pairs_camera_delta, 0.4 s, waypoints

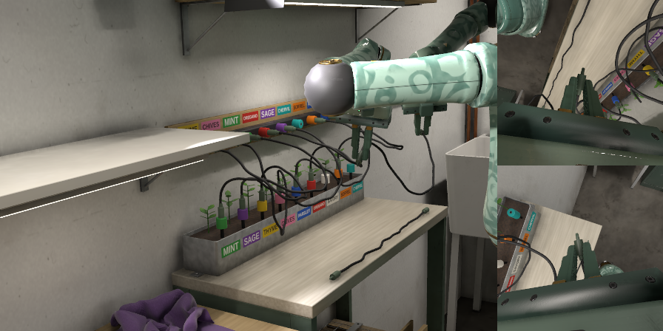R 468 -96 1732, 12 75 65, 99 -8 -9, 12. L 246 -27 1408, -1 91 41, -94 -15 32, 12. Base. Camera 1362, -4 -98 -20

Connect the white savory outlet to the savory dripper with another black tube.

R: position x=-20 y=-60 z=+40 rotation rx=-0.4 ry=-15.6 rz=-5.1 grip=-11 | L: position x=+46 y=-90 z=+113 rotation rx=+20.0 ry=-5.7 rz=-7.6 grip=-12 | base forward=+0 left=+0 turn_left=+0.0
